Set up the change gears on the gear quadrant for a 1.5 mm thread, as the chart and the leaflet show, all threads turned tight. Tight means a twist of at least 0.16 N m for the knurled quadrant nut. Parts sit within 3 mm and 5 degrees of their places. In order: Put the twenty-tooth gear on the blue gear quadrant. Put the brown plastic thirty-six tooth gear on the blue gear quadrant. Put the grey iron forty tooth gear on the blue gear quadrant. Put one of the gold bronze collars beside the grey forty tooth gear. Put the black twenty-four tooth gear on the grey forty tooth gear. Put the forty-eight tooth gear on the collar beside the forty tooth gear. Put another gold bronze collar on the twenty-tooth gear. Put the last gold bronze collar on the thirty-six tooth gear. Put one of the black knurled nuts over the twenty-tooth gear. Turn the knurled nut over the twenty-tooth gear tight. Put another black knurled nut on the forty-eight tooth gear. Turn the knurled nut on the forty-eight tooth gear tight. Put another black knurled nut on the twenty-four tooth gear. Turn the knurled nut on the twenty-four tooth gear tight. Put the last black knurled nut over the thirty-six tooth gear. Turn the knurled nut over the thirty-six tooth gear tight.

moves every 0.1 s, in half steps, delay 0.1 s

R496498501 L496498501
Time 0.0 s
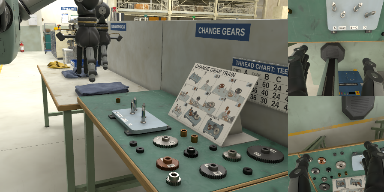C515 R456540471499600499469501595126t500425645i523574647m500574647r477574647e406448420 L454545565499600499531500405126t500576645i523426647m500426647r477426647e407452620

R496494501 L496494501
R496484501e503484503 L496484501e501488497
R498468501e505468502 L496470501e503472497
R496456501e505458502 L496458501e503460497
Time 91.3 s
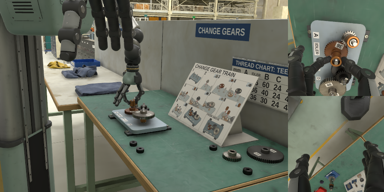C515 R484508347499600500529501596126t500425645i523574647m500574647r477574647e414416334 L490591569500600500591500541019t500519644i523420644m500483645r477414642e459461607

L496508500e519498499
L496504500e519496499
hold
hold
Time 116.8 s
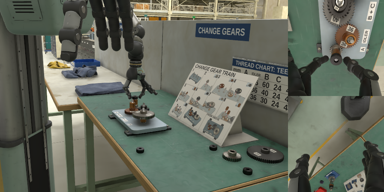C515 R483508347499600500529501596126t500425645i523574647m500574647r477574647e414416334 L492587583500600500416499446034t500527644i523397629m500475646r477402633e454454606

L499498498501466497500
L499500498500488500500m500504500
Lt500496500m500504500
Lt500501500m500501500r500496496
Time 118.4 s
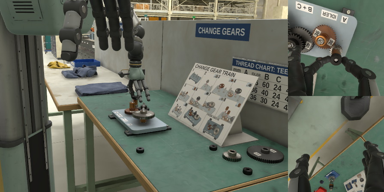C515 R483508347499600500529501596126t500425645i523574647m500574647r477574647e414416334 L492587583500600500463500593022t500521644i523416643m500481646r477416642e459451606

L496498500500620500500t500481493i500501501m500529487r500504502
L495498498500618500500i500501500m500528487r500504502e510496498
L495498498500618500500i500501500
L496498500500618500500t500481493i500499499m500527488
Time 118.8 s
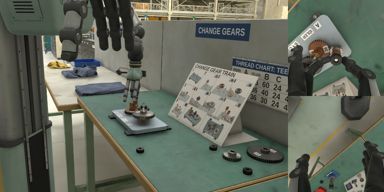C515 R484508347499600500529501596126t500425645i523574647m500574647r477574647e413416334 L492587583500600500549500587022t500522644i523418644m500481646r477421645e462449606

L496498500500620500500i500502500m500526488e508496499
L496498500500618500500
L496498500500618500500t500482493i500504502m500525489r500501500
L496498500500618500500i500503502e510494498
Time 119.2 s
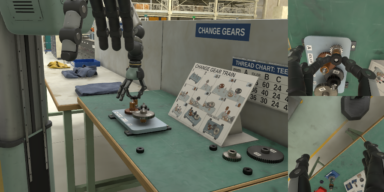C515 R484508347499600500529501596126t500425645i523574647m500574647r477574647e414416334 L492587583500600500600500505022t500522644i523420644m500481646r477422645e464448605

L496498500500618500500
L496498500500618500500e504500499
L496498500500618500500i500501500
L496498501500618500500
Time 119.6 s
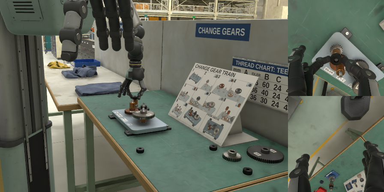C515 R483508347499600500529501596126t500425645i523574647m500574647r477574647e413416334 L492587583500600500575500433022t500522644i523422645m500481646r477422645e466447605

L496498500500620500500
L496498500500612500500t500486495m500519492
L496498500500574500500t500495499m500507498
L496498500500528500500t500501500m500500501
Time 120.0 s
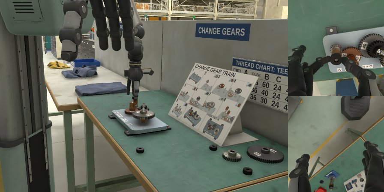C515 R484508347499600500529501596126t500425645i523574647m500574647r477574647e413416334 L492587583500600500508500400023t500522644i523423645m500481646r477422645e468446604

L496498500500462500500m500499500e488506503
L496498501500410500500t500501500
L498500501500386500500t500501500m500500499
L498500501500384500500t500503500m500498500
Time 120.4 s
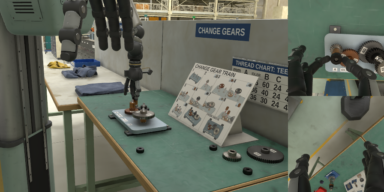C515 R483508347499600500529501596126t500425645i523574647m500574647r477574647e413416334 L492587583500600499566500425027t500524645i523422645m500479646r477422645e467447605

L500500500502384499500t500503500m500497500
L498498501500384500500t500503499e490504502
L497498499500382500500t500501500
L497498499500384500500i500489494m500498500r500488494e488506503
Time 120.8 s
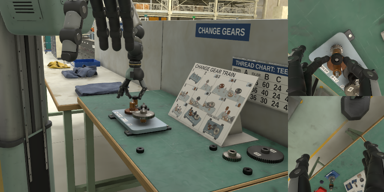C515 R484508347499600500529501596126t500425645i523574647m500574647r477574647e414416334 L492587583500600500600500492032t500527644i523422645m500477646r477422645e465448605

L497500499500384500500i500486492r500486492
L499500498500384500500i500486492r500486492
L499500498500384500500i500488492m500499500r500487491e490508502
L499498498500384500500i500490493r500489492
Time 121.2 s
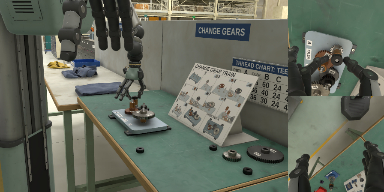C515 R483508347499600500529501596126t500425645i523574647m500574647r477574647e414416334 L492587583500600500570500571034t500527645i523407637m500475646r477406636e463449605

L500498500500384500500i500492494r500492493
L498500501501384502500i500494495r500495496e488510503
L498500501500382500500i500496497
L498498501502382499500
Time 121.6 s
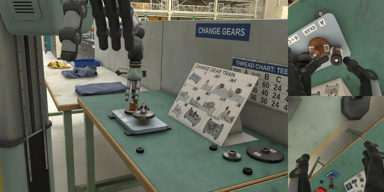C515 R483508347499600500529501596126t500425645i523574647m500574647r477574647e414416334 L492587583500600499490501599034t500527645i523399630m500475646r477397629e460451606

L498498501500384500500i500499499
L500500500500382500500e490508502
L500500500500384500500
L498498501500392500500t500499500m500501500
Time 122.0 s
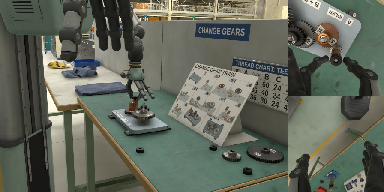C515 R484508347499600500529501596126t500425645i523574647m500574647r477574647e414416334 L493587583500600500417500556034t500527645i523401632m500475646r477397629e458452606

L496498501500426500500t500495500m500505500
L497498499500466500500t500492500m500508500e494506500
Lt500489500m500510500
Lt500497499m500504499
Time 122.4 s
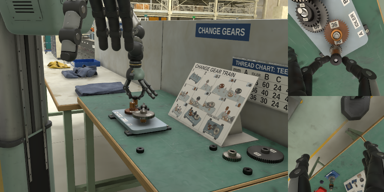C515 R483508347499600500529501596126t500425645i523574647m500574647r477574647e414416334 L492587583500600500403500523024t500522645i523401633m500480647r477398629e457453606

Lt500487494i500498499m500521490r500502502
Lt500475487i500501501m500538478r500505504
L497500499500508500500t500469484i500505504m500543472r500508506
L497498499500546500500t500470484i500507505m500542473r500507505
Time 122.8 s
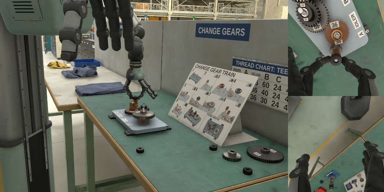C515 R484508347499600500529501596126t500425645i523574647m500574647r477574647e414416334 L492587583500600500403500526021t500520644i523402633m500481645r477403633e457453606

L497498499500586500500t500469484i500507505m500544473r500506505
L497498499500604500500i500506504r500507504e506494500
L497498499500610500500i500507504r500507504
L497498499500610500500i500507504r500507504
